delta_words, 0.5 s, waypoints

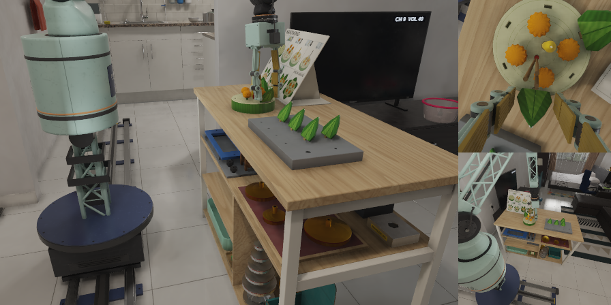R 138 302 1248, 6 99 -12, 83 2 56, 70. Camera 1119, 0 40 92, 100 0 0

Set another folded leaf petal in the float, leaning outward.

R right 1 up 60 near 17 ccw 11
